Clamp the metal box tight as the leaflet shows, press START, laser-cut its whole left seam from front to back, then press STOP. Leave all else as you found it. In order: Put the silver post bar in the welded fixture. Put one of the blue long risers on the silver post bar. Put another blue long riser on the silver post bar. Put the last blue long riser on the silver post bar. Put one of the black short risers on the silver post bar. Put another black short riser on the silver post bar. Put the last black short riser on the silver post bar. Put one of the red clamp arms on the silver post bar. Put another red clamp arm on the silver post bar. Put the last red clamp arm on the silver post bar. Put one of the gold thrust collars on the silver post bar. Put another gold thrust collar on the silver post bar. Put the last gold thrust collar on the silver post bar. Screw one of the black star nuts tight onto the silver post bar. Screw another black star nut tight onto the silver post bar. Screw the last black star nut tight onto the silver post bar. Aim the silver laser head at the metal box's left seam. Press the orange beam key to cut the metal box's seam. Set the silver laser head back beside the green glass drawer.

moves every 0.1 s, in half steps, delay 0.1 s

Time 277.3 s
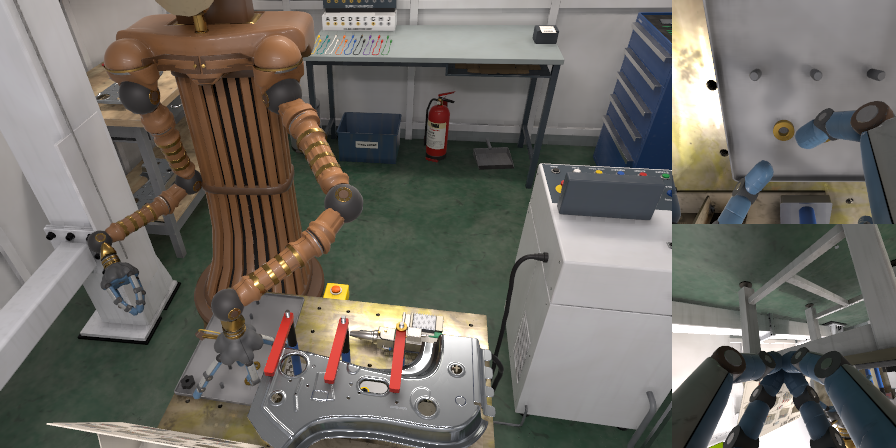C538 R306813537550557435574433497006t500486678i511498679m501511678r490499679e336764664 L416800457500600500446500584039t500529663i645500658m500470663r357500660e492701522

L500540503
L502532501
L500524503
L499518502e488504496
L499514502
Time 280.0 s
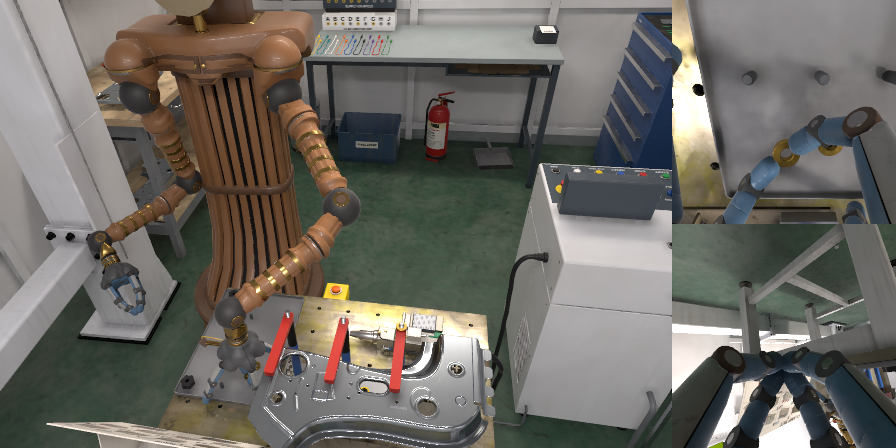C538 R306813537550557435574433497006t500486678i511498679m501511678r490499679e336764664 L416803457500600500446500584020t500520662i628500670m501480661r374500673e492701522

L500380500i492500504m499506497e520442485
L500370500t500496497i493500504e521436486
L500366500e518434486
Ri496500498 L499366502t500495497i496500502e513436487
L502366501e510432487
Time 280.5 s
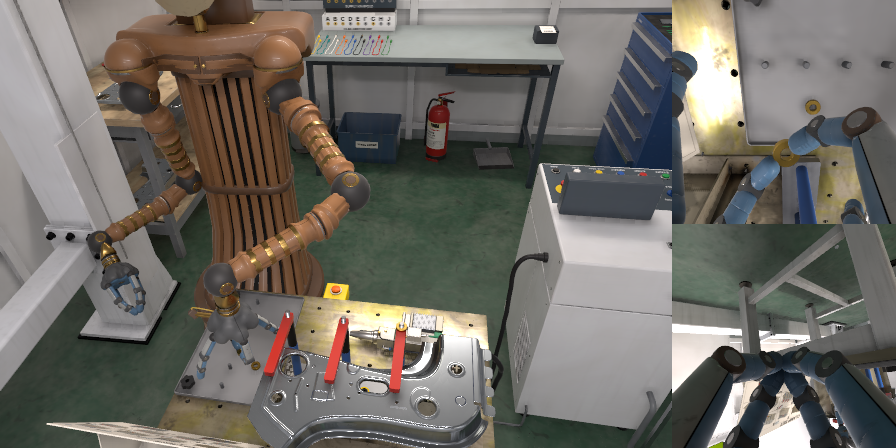C538 R306813537550557435574433497006t500486678i511498679m501511678r490499679e336764664 L416769457500600499446501584020t500520662i618500676m500480662r375500673e499683519

L506366499e510430490
L521370499e515438497
L542380498e528440507
L576406494e547450522
L606434492e560466534
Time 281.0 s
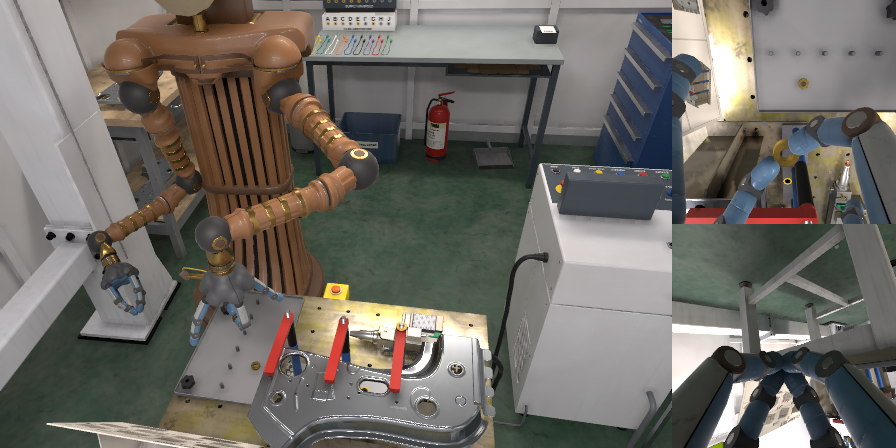C538 R306813537550557435574433497006t500486678i511498679m501511678r490499679e336764664 L423735456500600499446501584020t500520662i616500677m501480662r375500673e507666521

L624466491e566484545
L630488491e566492549
L630500491e560502550
L630502491e552500547
L630502491e548496546
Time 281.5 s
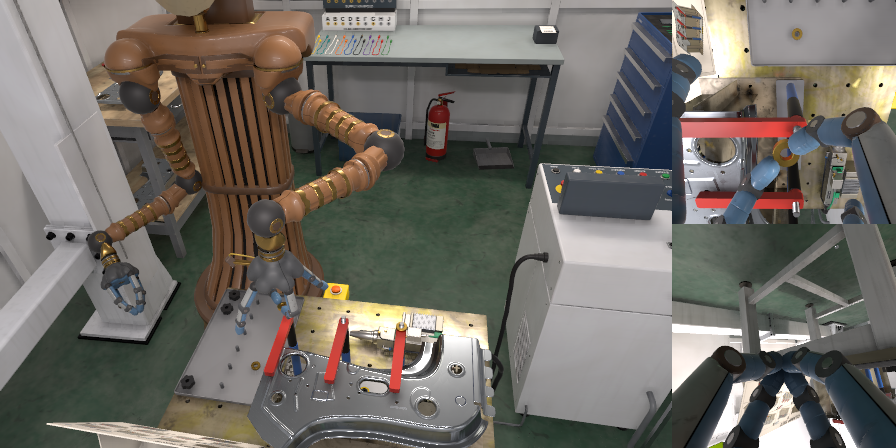C538 R306813537550557435574433497006t500486678i511498679m501511678r490499679e336764664 L457729453500600500446500584020t500520662i616500677m500480662r375500673e525664535

L624502491e542498544
L606502495e529502531
L585500496e521500525
L557498496
L532498498
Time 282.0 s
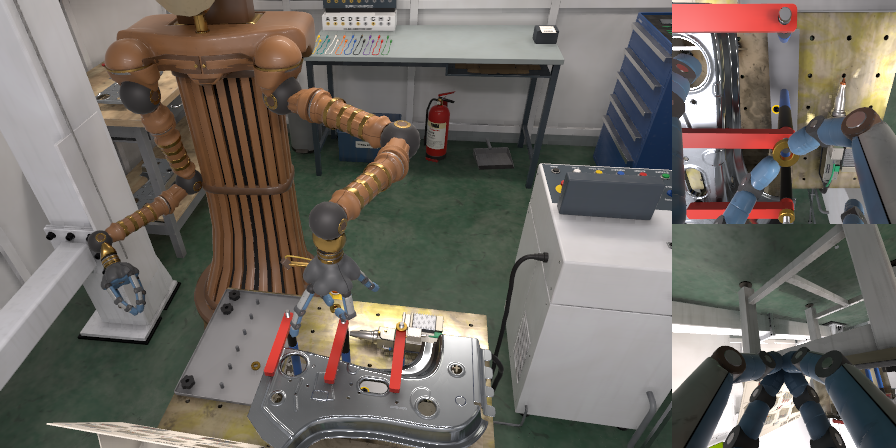C538 R306813537550558435574433497006t500486678i511498679m501511678r490499679e336764664 L487730451499600500446499584020t500520662i616500677m500480662r375500673e534664544

L513498500
hold
hold
L498498503
hold
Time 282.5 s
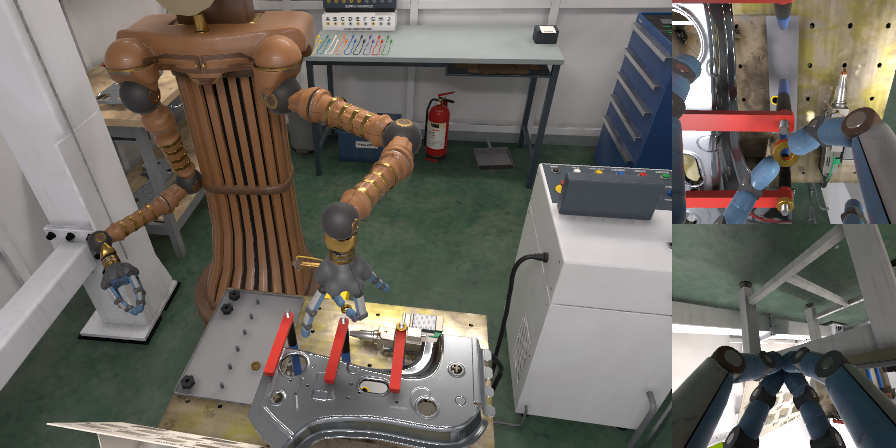C538 R306813537550558435574433497006t500486678i511498679m501511678r490499679e336764664 L490731450500600500446500584020t500520662i616500677m500480662r375500673e534664544

hold
hold
L496496502
hold
L498498503
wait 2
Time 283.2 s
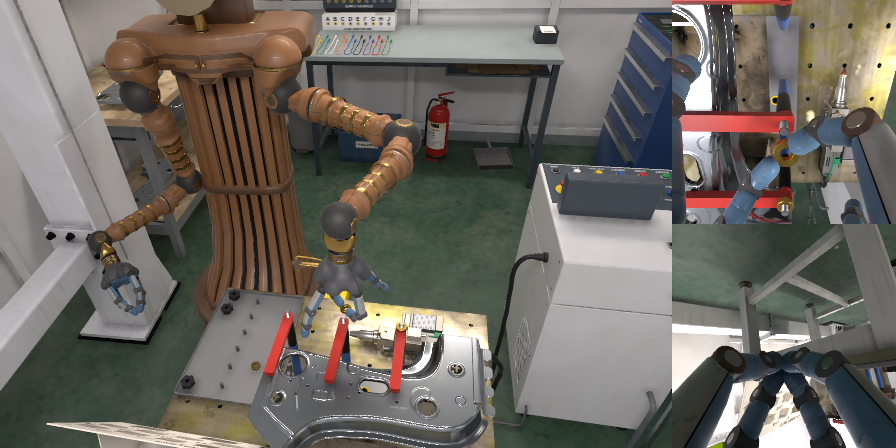C538 R306813537550558435574433497006t500486678i511498679m501511678r490499679e336764664 L490731450500600500446500584020t500520662i616500677m500480662r375500673e534664544

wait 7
Lt500495496m498506497
hold
hold
L494500501506500505500
L490504500515500510500
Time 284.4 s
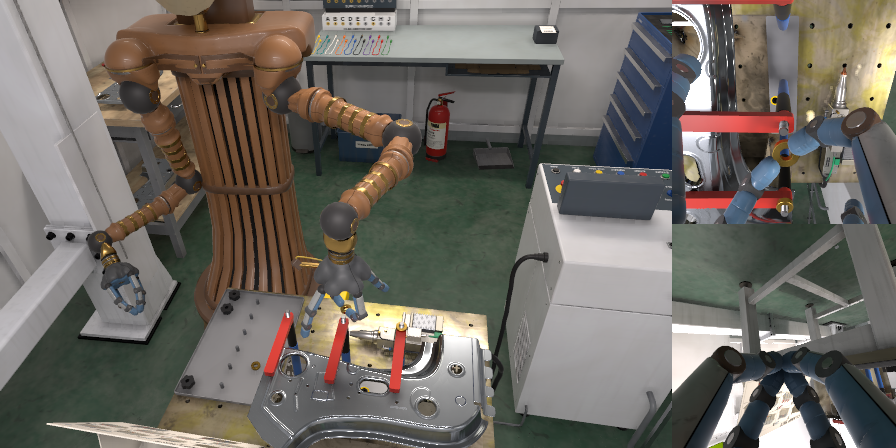C538 R306813537550558435574433497006t500486678i511498679m501511678r490499679e336764664 L490731451500600501446499584020t500519662i616500677m500480662r375500673e534665544

L488508498518500512500
L490510500517500511500
L493514502511500506500
L498516503
L499514502
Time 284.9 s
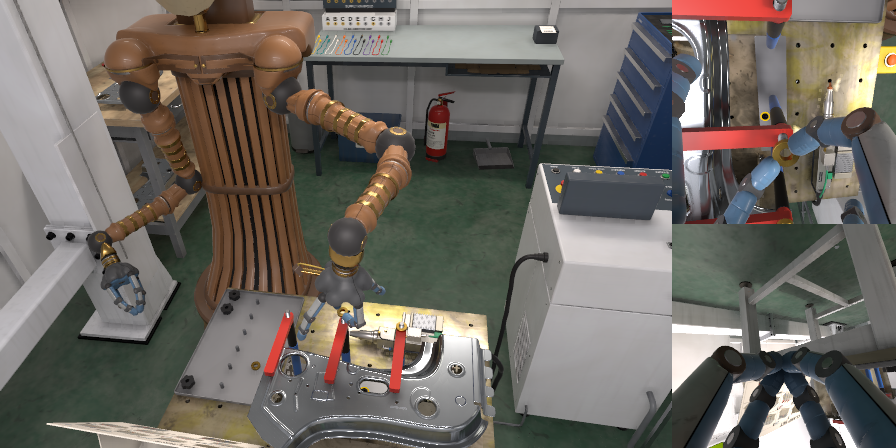C538 R306813537550558435574433497006t500486678i511498679m501511678r490499679e336764664 L487734450491599514446483583020t500519662i616500677m500480662r375500673e529668539

L499512502
L499510502
L499512502m500507497
L498516503e498502499
L498520503
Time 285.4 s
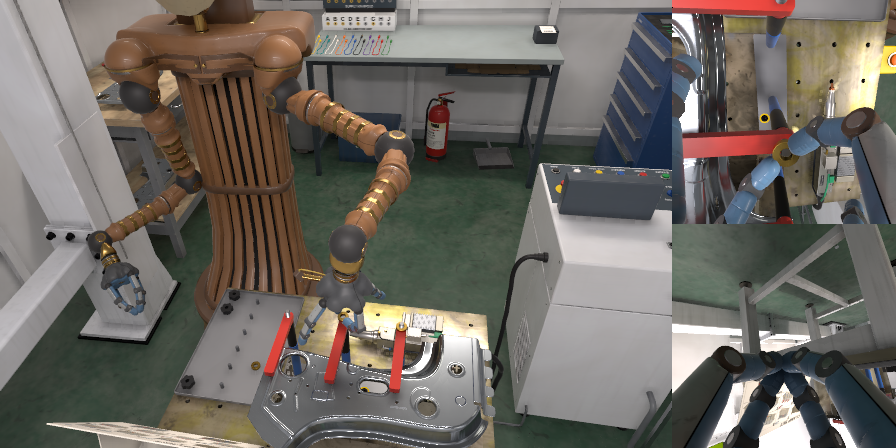C538 R306813537550558435574433497006t500486678i511498679m501511678r490499679e336764664 L487739450491599514446483583020t500519662i616500677m500480663r375500673e529670539

L498510503
L499502502
Lt500495497m500507495
hold
hold
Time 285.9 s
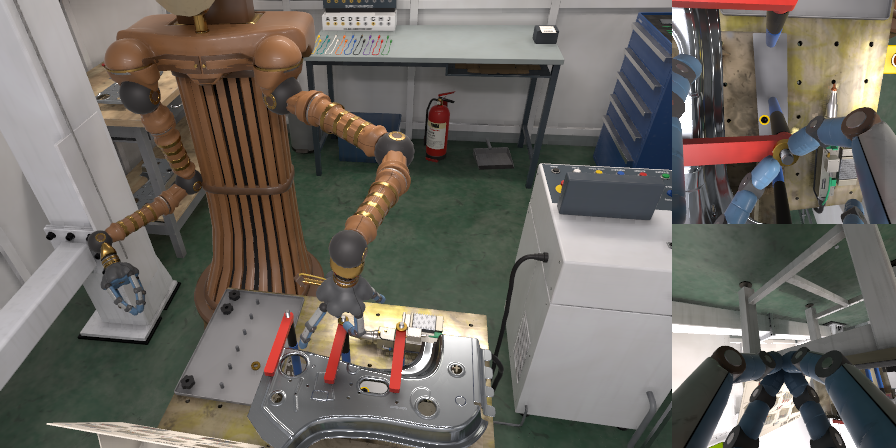C538 R306813537550558435574433497006t500486678i511498679m501511678r490499679e336764664 L487741450491599514446483583020t500519662i616500677m500480663r375500673e529670539

Lr495500497
Lt500498498m500503498r498500499
Lt500500499m500500501r501500500
Lt500501500m500499500r502500501
L498492503t500502500m500498500
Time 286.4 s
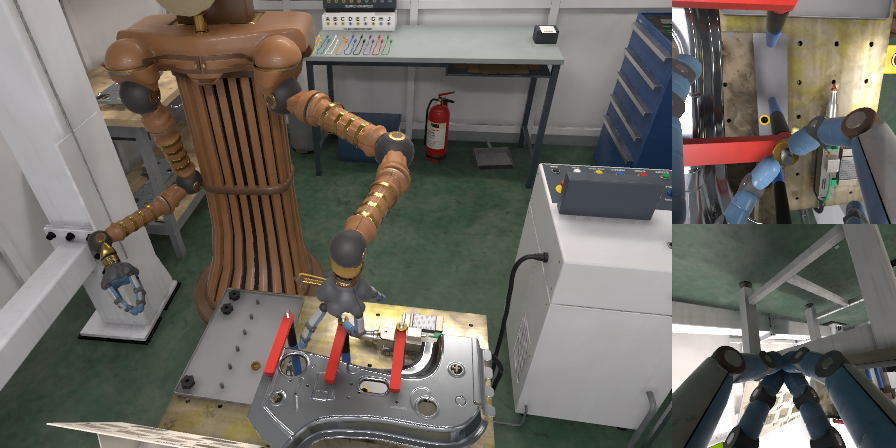C538 R306813537550558435574433497006t500486678i511498679m501511678r490499679e336764664 L487741450491599514446483583020t500520662i616500677m500480663r375500673e529670539

L492470504t500503500m500497500r503500502
L482450506t500504500i504500498m500496500r499500500
L449446516497500498500t500507500i515500492m500492500r488500492
L410456526495500496500i517500491r489500492e493482492
L384476533494500495500i521500487r484500488e485486483
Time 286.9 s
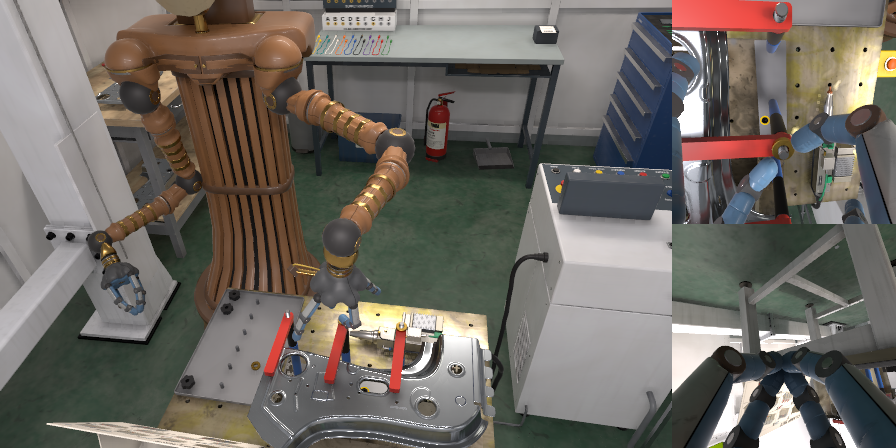C538 R306813537550558435574433497006t500486678i511498679m501511678r490499679e336764664 L480732453492599512446485583032t500526662i623500673m500474663r370500671e528666538

L375492536492500497500t500502501i517500488e479498478
L372498539492500497500i512500491r490500491e471504472
L372500539492500497500i508500494r494500495e462504465
L373512537492500497500e456512462
L377528536492500497500e450520460
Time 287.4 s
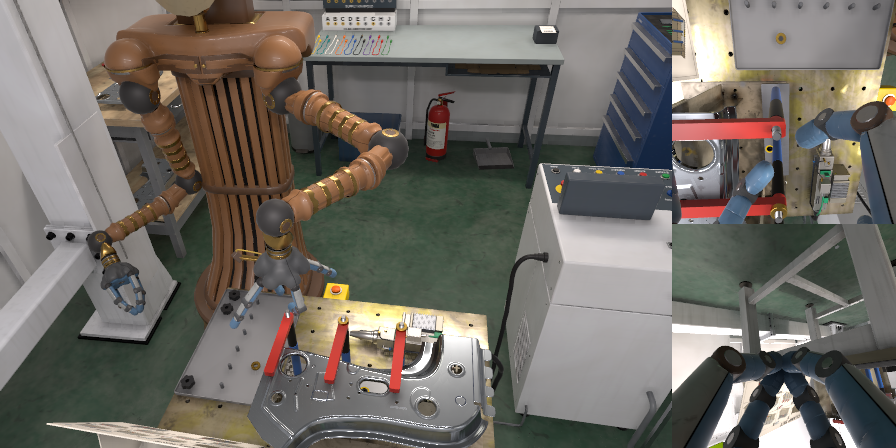C538 R306813537550558435574433497006t500486678i511498679m501511678r490499679e336764664 L446731462497600505445495583039t500529663i645500658m500471663r355500659e520666530

L389552534494502498500e450526463
L405578529494502498500
L433600521
L458616515e469568494
L480626509e478570503
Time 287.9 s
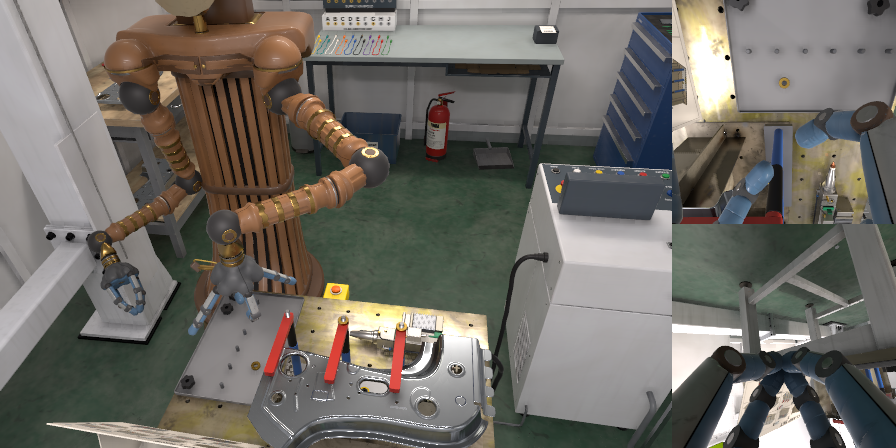C538 R306813537550558435574433497006t500486678i511498679m501511678r490499679e336764664 L421751469501600500446500584039t500529663i646500658m500471663r354500658e508678523

L493630505e485566509
L500630503e486566512
L502624501e482568514
L502610501e482562514
L502590501e484546510
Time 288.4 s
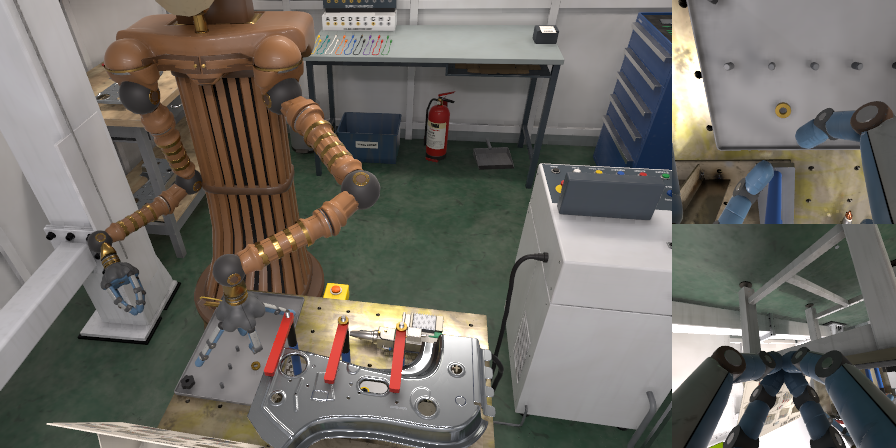C538 R306813537550558435574433497006t500486678i511498679m501511678r490499679e336764664 L418786470500600501446499584039t500529663i646500658m500471663r354500658e503696526

L503560500
L502534501
L502514501
hold
L502498501
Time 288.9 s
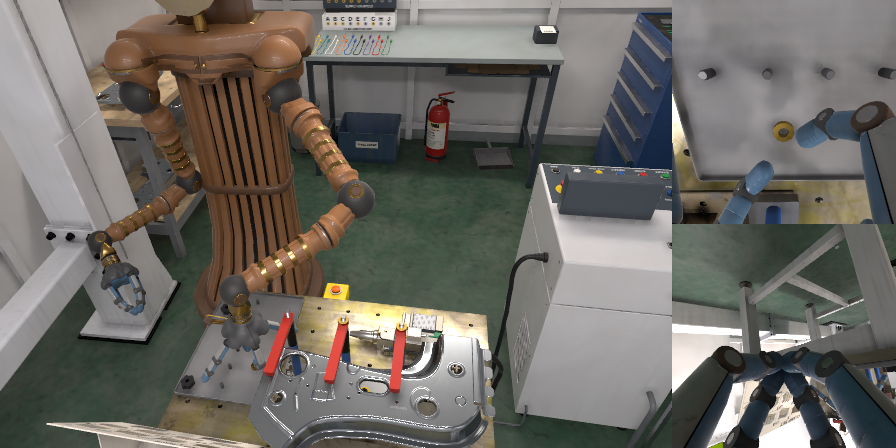C538 R306813537550557435574433497006t500486678i511498679m501511678r490499679e336764664 L419799469500600500446500584039t500529663i646500658m500471663r354500658e501701527

hold
hold
hold
hold
L502498501
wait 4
L499518502
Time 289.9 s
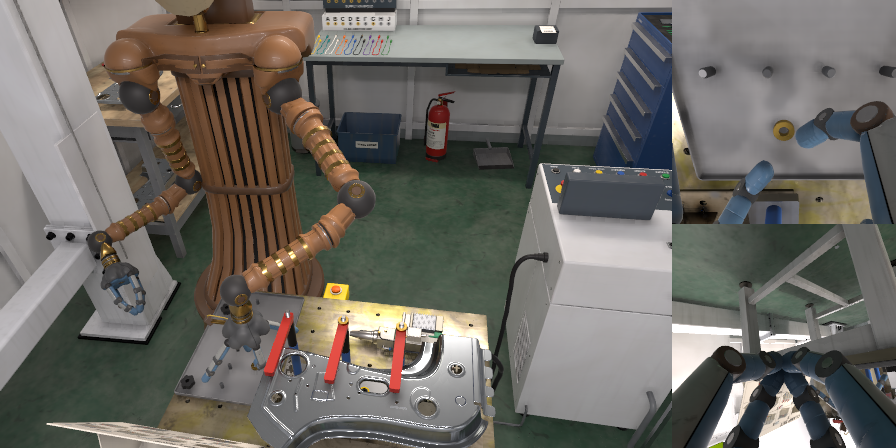C538 R306813537550557435574433497006t500486678i511498679m501511678r490499679e336764664 L419798469500600500446500584039t500529663i646500658m500471663r354500658e501701527

L500538503
L500540503e487518500
L500532500e488512498
L500522500
L500518503
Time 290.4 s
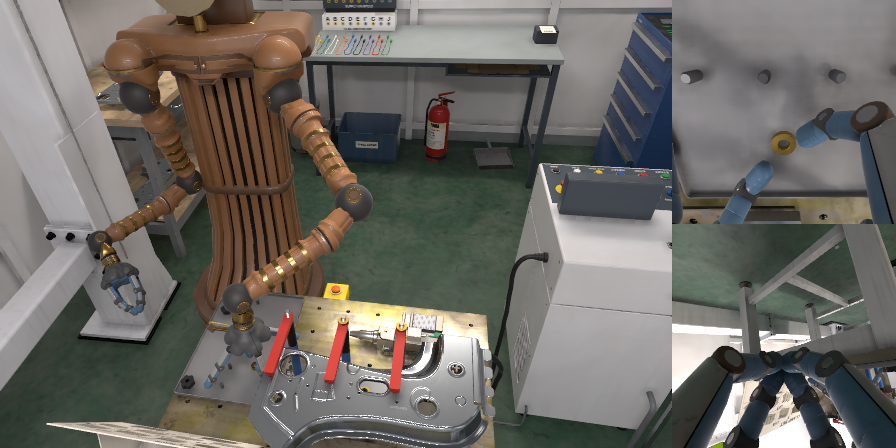C538 R306813537550558435574433497006t500486678i511498679m501511678r490499679e336764664 L419807469500600500446500584039t500529663i646500658m500471663r354500658e499705528

L499514502
L499512502
hold
hold
hold
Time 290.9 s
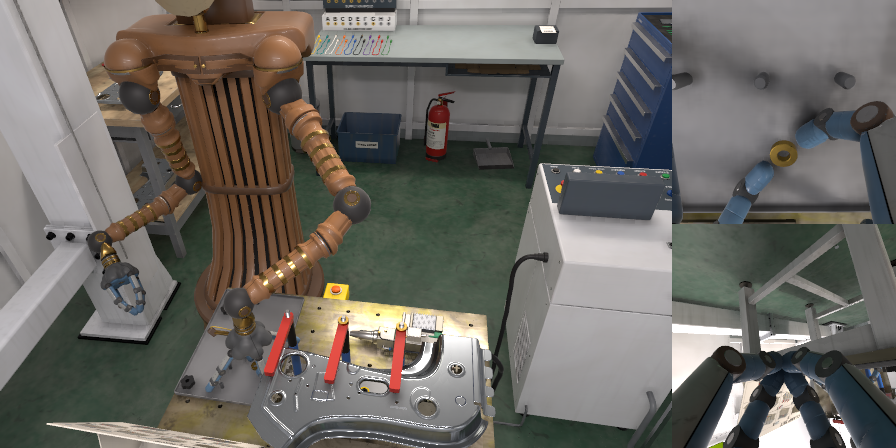C538 R306813537550557435574433497006t500486678i511498679m501511678r490499679e336764664 L419810469500600500446500584039t500529663i646500658m500471663r354500658e498706528

Lt500496500m500504500
Lt500495500m500505500
Lt500495500m500505500
Lt500495500m500505500
Lt500495500m500505500
Lt500495500m500505500
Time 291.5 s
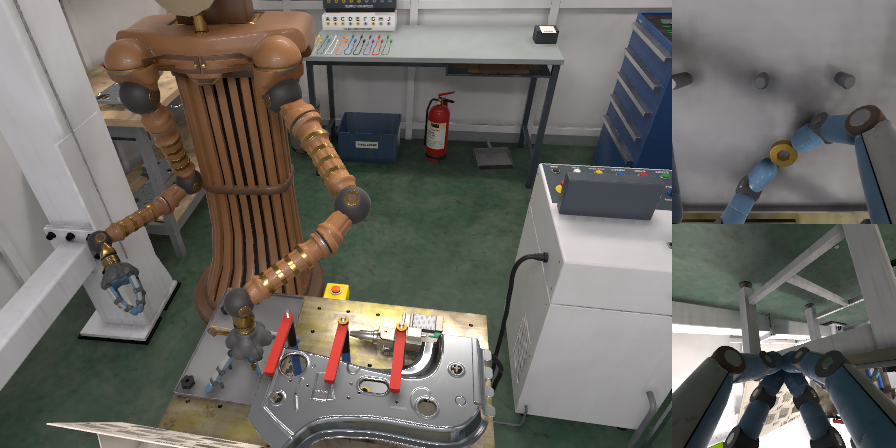C538 R306813537550557435574433497006t500486678i511498679m501511678r490499679e336764664 L419810469500600500446500584026t500522663i646500658m500477663r354500658e498706528

Lt500500499m500501500
Lt500499498i499500501m500503497r501500501
L499502502t500497496i496500503m500506495r504500504
Lt500495497i491500507m500508495r508500507
Li492500507r509500507
L502498501i492500506r508500507
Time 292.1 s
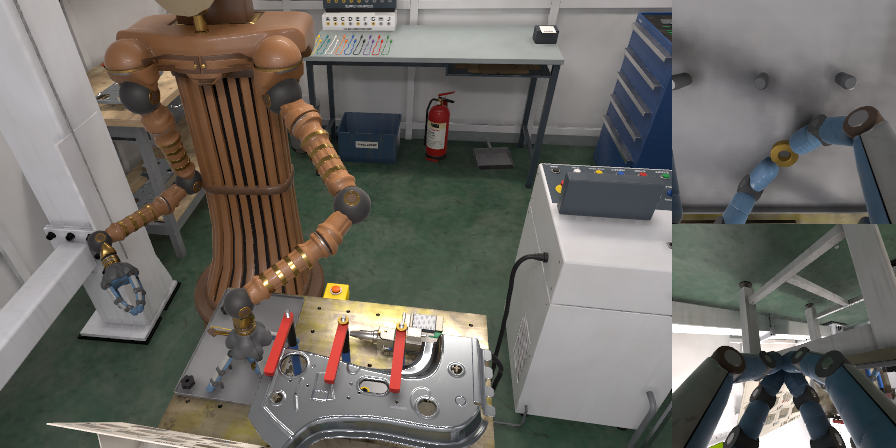C538 R306813537550557435574433497006t500486678i511498679m501511678r490499679e336764664 L419811469500600500446500584023t500521662i640500662m500478662r359500662e498707528

L502490501t500497499i492500506m500504498r508500506
L502482501i492500506r508500505
L502468501i492500505r508500505
L499450502t500497498i492500505m500504498e507474491
L499420502r507500504e514460488
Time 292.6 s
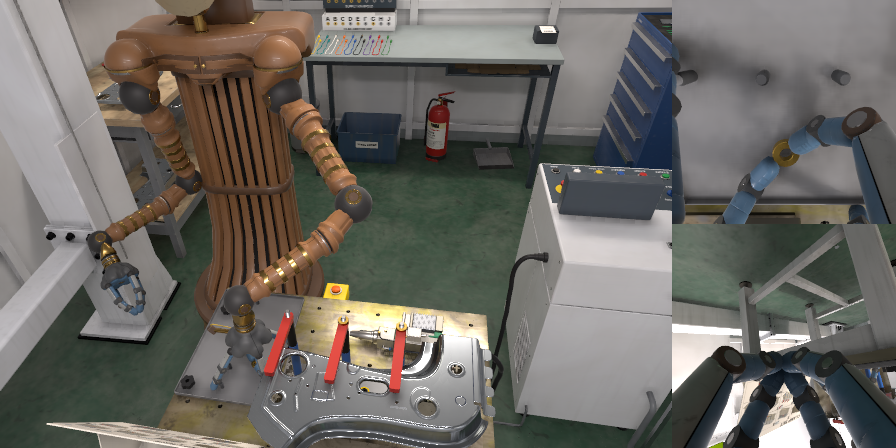C538 R306813537550557435574433497006t500486678i511498679m501511678r490499679e336764664 L419806470500600500446500584022t500520663i630500670m500479662r372500671e500703528

L500394500t500496498i493500504m499505498r507500504e520448488
L502376501t500496498i494500503e521440486
L502368501t500496497m499505497r505500502e520434485
L500366500i496500502m500506496e512436484
L500364500t500495497i496500502m500507496r503500501e510434485
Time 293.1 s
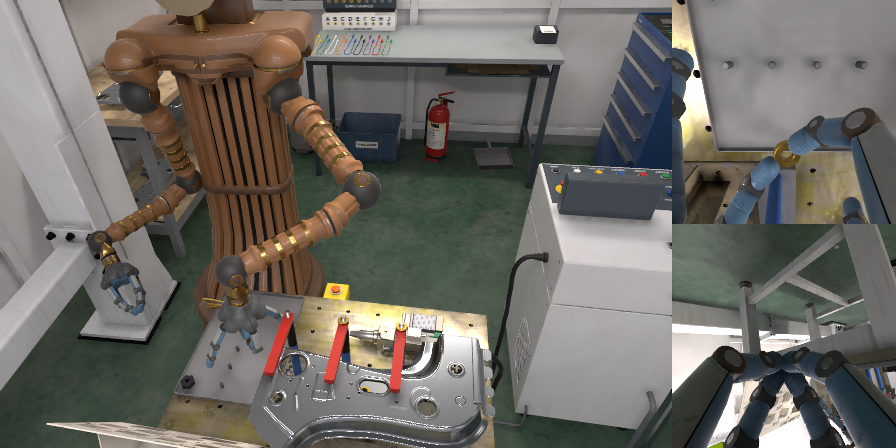C538 R306813537550557435574433497006t500486678i511498679m501511678r490499679e336764664 L419775469500600499446501584020t500519662i621500675m500480662r380500675e507687525

L502364501i496500502r504500502e508430486
L507366498m499507496e509430489
L527372491e517432498
L554384484e528438510
Ri496499498 L585414473t500495496i498500500e538456523
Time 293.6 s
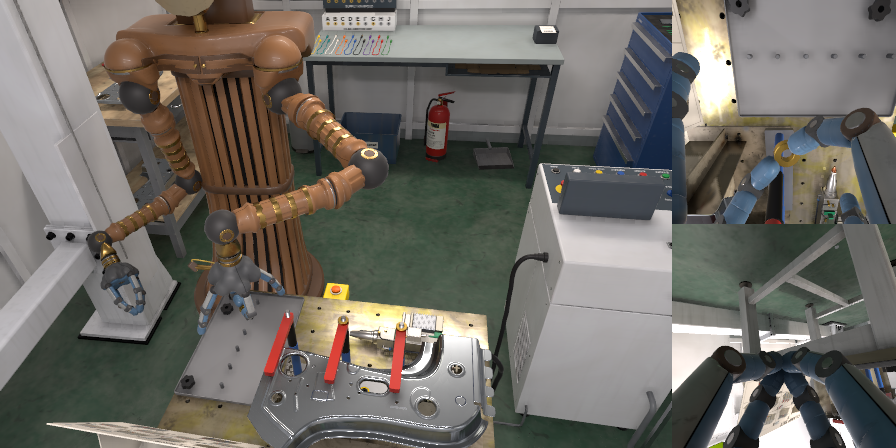C538 R306813537550557435574433497006t500486678i511498679m501511678r490499679e336764664 L423739468500600499446501584020t500519663i617500677m500480662r384500677e513668525

L607450465e546472532
Re500504497 L610480465501498498500e544486535
L596496469e535498530
L569500478e522498520
L543504488
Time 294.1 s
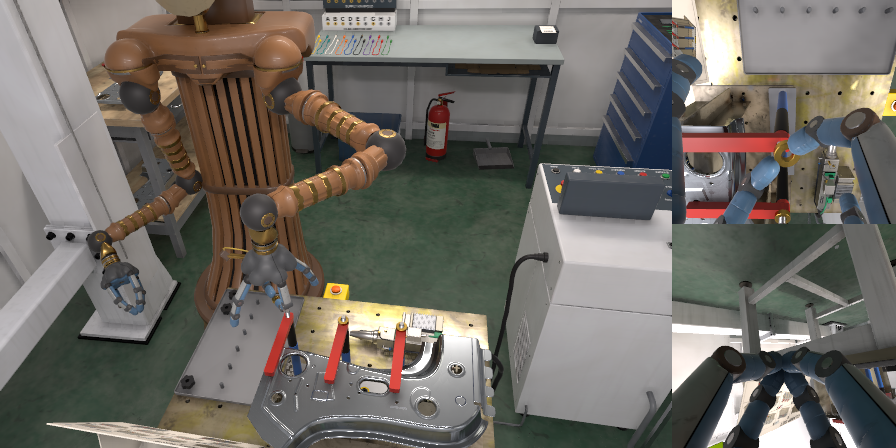C538 R306813537549558435574433497006t500486678i511498679m501511678r490499679e336764664 L450730459500600500445500584020t500519663i615500677m500480662r385500677e524665533

L519498495
hold
hold
hold
hold
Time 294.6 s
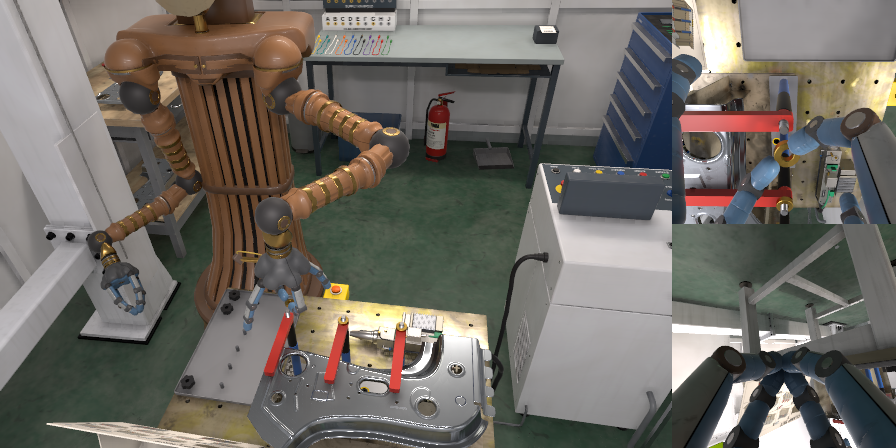C538 R306813537550558435574433497006t500486678i511498679m501511678r490499679e336764664 L454731458500600500445500584020t500519663i615500677m500480662r385500677e525665534

hold
hold
L498496503
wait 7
Ri496500498
hold
hold
hold
hold
L493502499508500506500
L488508498514500511500
L488510498518500512500
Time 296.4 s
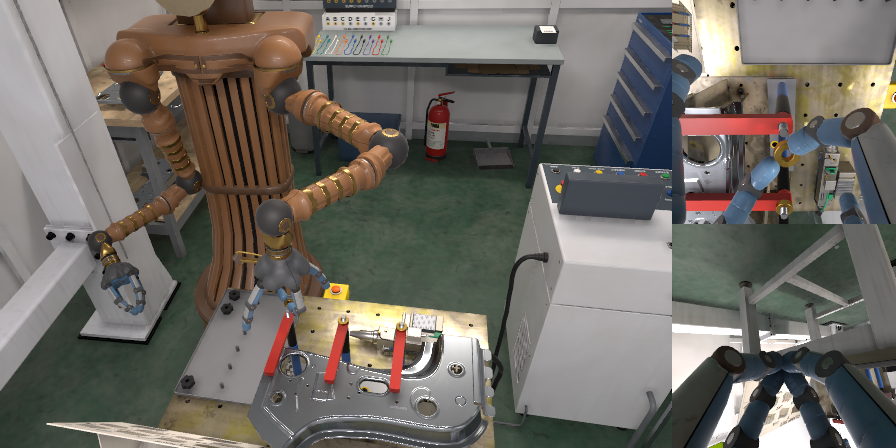C538 R306813537550558435574433497006t500486678i511498679m501511678r490499679e336764664 L452731458496600505445493584020t500519663i615500677m500480662r385500677e523667533

L490510500517500511500
L492514501511500506500
L496518502
L499516504
L499512504
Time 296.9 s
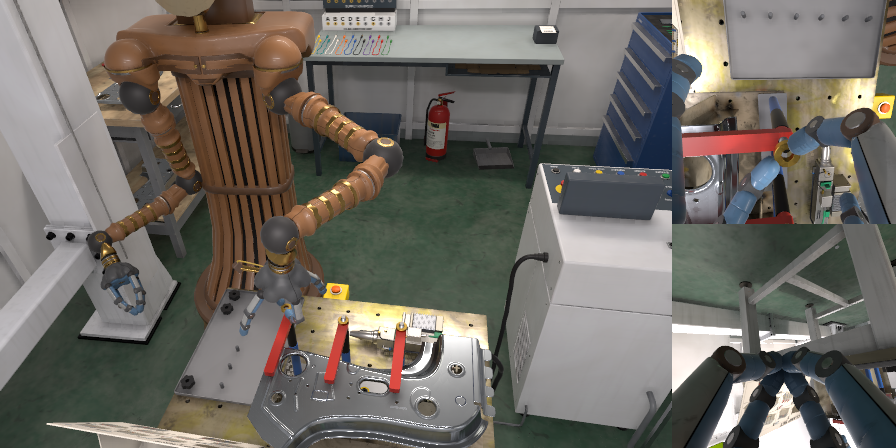C538 R306813537550558435574433497006t500486678i511498679m501511678r490499679e336764664 L451736458491599514446483583020t500519663i615500677m500480662r385500677e520671531

L499510502
L499512502e497500498
L499516502
L499518502
L499512502
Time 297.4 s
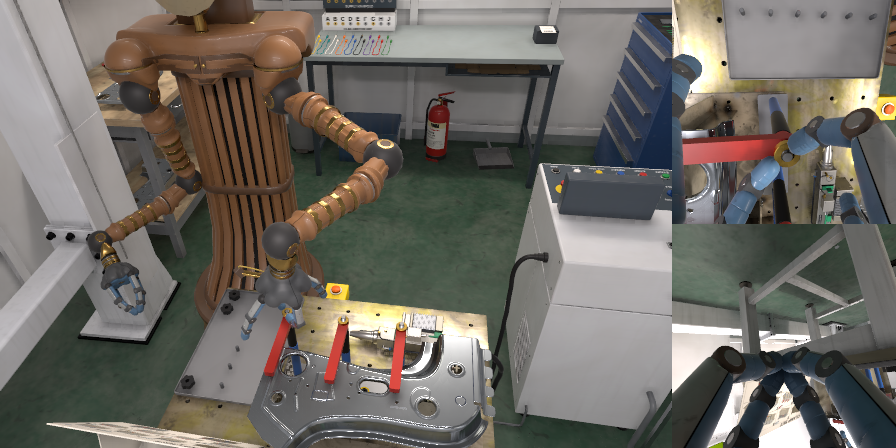C538 R306813537550557435574433497006t500486678i511498679m501511678r490499679e336764664 L451741458491599514446483582020t500519663i615500677m500480662r385500677e520672531

L499502502
hold
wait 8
Lm499506497
hold
hold
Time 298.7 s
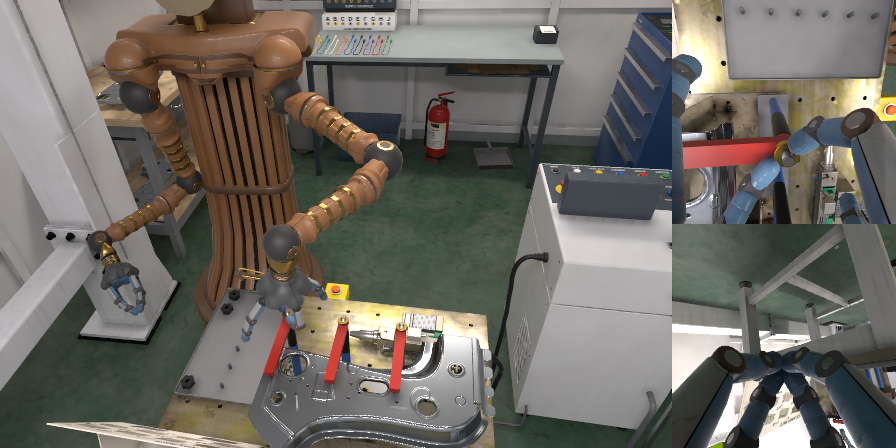C538 R306813537550558435574433497006t500486678i511498679m501511678r490499679e336764664 L451741458491599514446483583020t500519662i615500677m500480663r385500677e520673531

hold
hold
hold
Lt500494496m499507496
hold
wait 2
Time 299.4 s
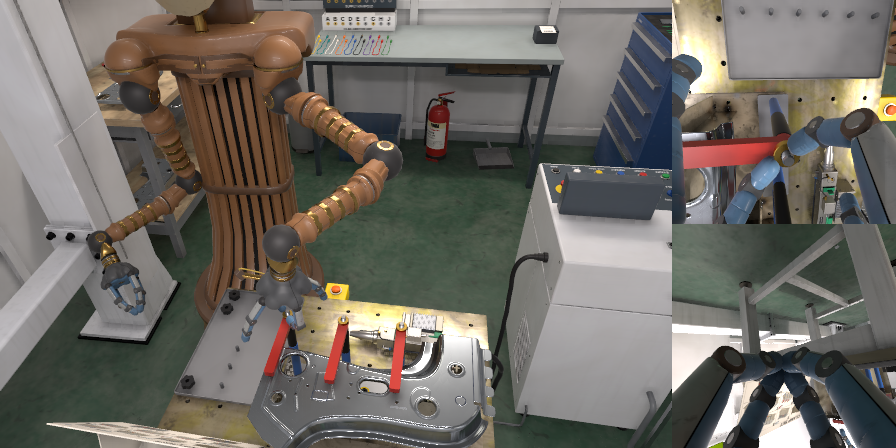C538 R306813537550558435574433497006t500486678i511498679m501511678r490499679e336764664 L451741458491599514446484583020t500519662i615500677m500479663r385500677e520673531

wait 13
Rm500496498
Lt500495497m499508495
hold
hold
hold
hold
hold
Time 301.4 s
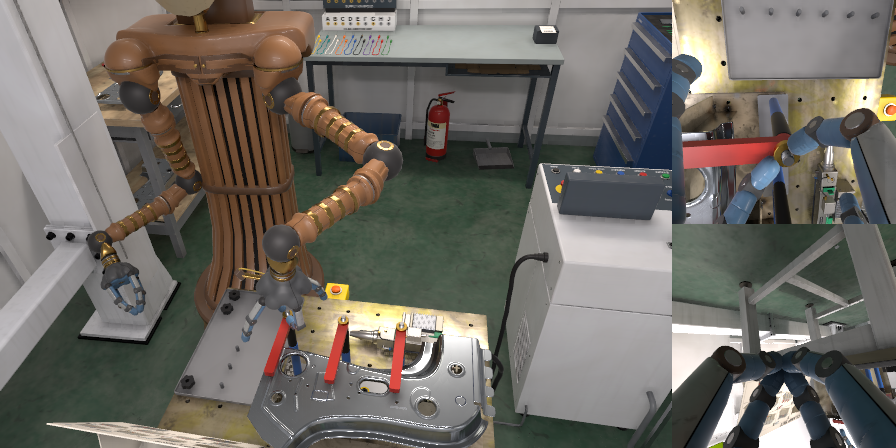C538 R306813537550558435574433497006t500486678i511498679m501511678r490499679e336764664 L451741458491599514446483583020t500519663i615500677m500479663r385500677e520673531

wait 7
Rm499496498
Lt500497498m499505497
Lt500499500m500501500
Lt500501500m500499500
Lt500502500m500498500
L499492502t500503500m500497500
L499476502t500503500m500497500
L498458503t500506500i513500493m500495500r486500493
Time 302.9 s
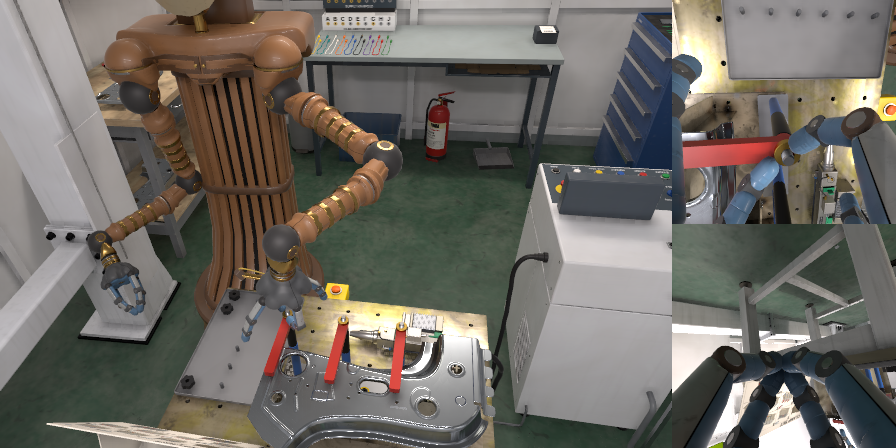C538 R306813537550558435574433497006t500486678i511498679m501511678r490499679e336764664 L451740458491599514446483583024t500521663i615500677m500477663r385500677e520672531

L499448502i517500491r483500491
L499448502i522500488r483500490
L499460502i515500490r485500490e498478496
L499472502i513500491r487500490e498478496
L499486502i507500494r489500491e498492499
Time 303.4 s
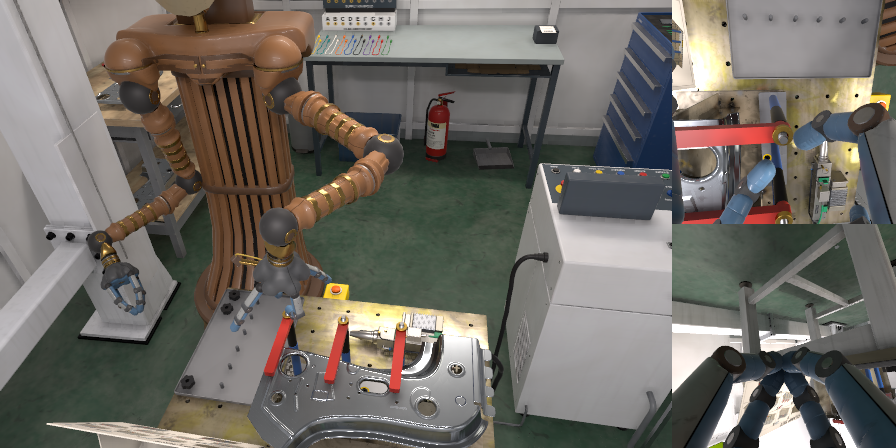C538 R306813537550557435574433497006t500486678i511498679m501511678r490499679e336764664 L451728457491599514446484583034t500527663i639500664m500473663r363500665e521665530

Li509500492e497500498
Li505500496
Li504500496r495500496
Lt500502501i502500498m500499501r497500498
Lt500514510i495500504m500486510r504500503
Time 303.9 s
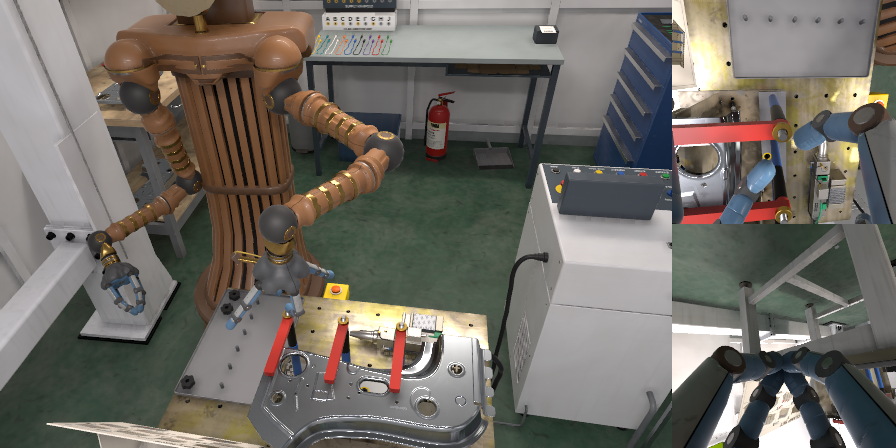C538 R306813537550558435574433497006t500486678i511498679m501511678r490499679e336764664 L451728457491599514446483583034t500527663i645500659m500473663r358500661e520665530

Lt500537518i482500513m500458519r517500512
Lt500562517i470500518m500439517r525500515
Lt500564507i470500516m500431506r525500512
Lt500543499
Lt500524496
